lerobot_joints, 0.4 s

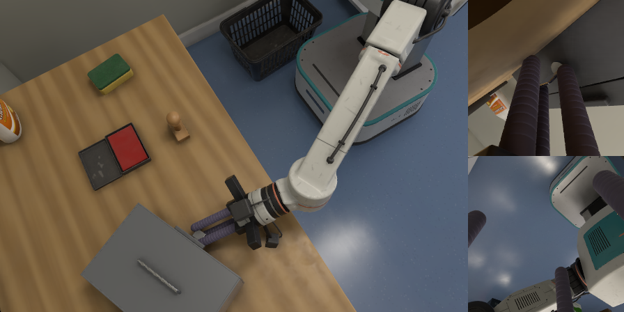R joints 149 16 81 75 87 144 -172, 434 4 241, 0 0 -100, 0 -100 0, 116. L joints 132 16 -20 60 98 -41 69, 917 481 26, 92 -18 -36, 33 86 40, 22. Torso joints 450. Camera 874 705 814, -11 -39 -91, -87 49 -10
{"right_j1.pos": 149.5, "right_j2.pos": 15.8, "right_j3.pos": 80.6, "right_j4.pos": 74.6, "right_j5.pos": 87.4, "right_j6.pos": 144.0, "right_j7.pos": -172.1, "right_grip.pos": 100, "left_j1.pos": 131.9, "left_j2.pos": 16.3, "left_j3.pos": -20.1, "left_j4.pos": 60.2, "left_j5.pos": 98.1, "left_j6.pos": -41.5, "left_j7.pos": 68.9, "left_grip.pos": 19, "t1.pos": 450.3}

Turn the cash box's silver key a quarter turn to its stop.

{"right_j1.pos": 149.5, "right_j2.pos": 15.9, "right_j3.pos": 80.6, "right_j4.pos": 74.7, "right_j5.pos": 87.4, "right_j6.pos": 144.0, "right_j7.pos": -172.0, "right_grip.pos": 100, "left_j1.pos": 135.9, "left_j2.pos": 14.8, "left_j3.pos": -20.8, "left_j4.pos": 66.9, "left_j5.pos": 101.0, "left_j6.pos": -41.0, "left_j7.pos": 64.7, "left_grip.pos": 26, "t1.pos": 450.5}
